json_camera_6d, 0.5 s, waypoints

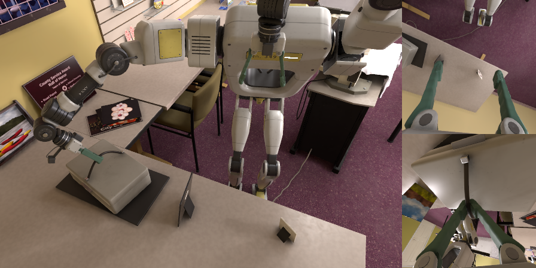R -441 108 1130, 53 51 68, -67 -25 70, 2. L 209 -182 899, 3 72 69, 99 9 -13, 124. Camera 1035, -3 -72 -69
{"right": {"position": [-0.441, 0.108, 1.130], "rotation": [-0.525, 0.824, -0.212, -0.669, -0.246, 0.702], "gripper": 0.002}, "left": {"position": [0.209, -0.182, 0.899], "rotation": [0.154, -0.687, 0.710, 0.988, 0.085, -0.132], "gripper": 0.124}}

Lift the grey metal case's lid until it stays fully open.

{"right": {"position": [-0.395, 0.026, 1.136], "rotation": [-0.596, 0.466, -0.654, -0.778, -0.135, 0.613], "gripper": 0.000}, "left": {"position": [0.209, -0.182, 0.899], "rotation": [0.154, -0.687, 0.710, 0.988, 0.085, -0.132], "gripper": 0.124}}
